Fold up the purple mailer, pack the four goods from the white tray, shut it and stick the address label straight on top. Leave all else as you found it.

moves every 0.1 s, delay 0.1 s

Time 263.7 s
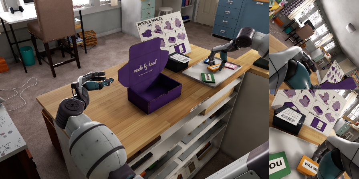C535 R626652538499600502454498589045t521524653i530589655m506590654e736615453 L468619443577505563563491423040t521472653i530412654m506412654e519643309

R500473499
hold
hold
R500500501
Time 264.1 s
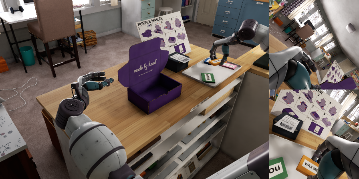C535 R626644537499600502454498589045t521524653i530589655m506590654e737611456 L468619443577505563563491423040t521472653i530412654m506412654e519643309

hold
hold
R492486493500492500500
R483473487500484500500
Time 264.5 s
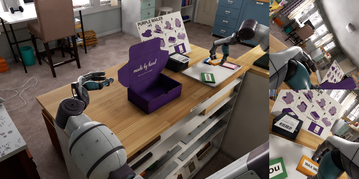C535 R625642536499600501450498587045t521524653i530589655m506590654e737610457 L468619443577505563563491423040t521472653i530412654m506412654e519643309

R479469484500480500500
R478476483499480500500
R476484482499480500500
R473490482500480500500
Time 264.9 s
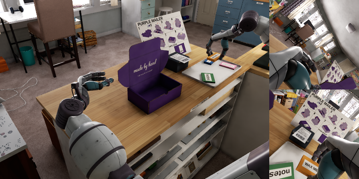C535 R617632530499600502430498571045t521524653i530589655m506590654e737604461 L468619443577505563563491423040t521472653i530412654m506412654e519643309

R471496481500481501500
R470499481499481501500
R470500481499480500500
R470499481499480500500
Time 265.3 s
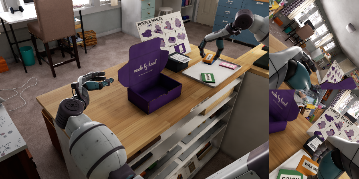C535 R605630522499600501413498548045t521524653i530589655m506590654e731604466 L468619443577505563563491423040t521472653i530412654m506412654e519643309

R470500481499480501500
R470501481499481501500
R470500481500481501500
R470499481500480500500
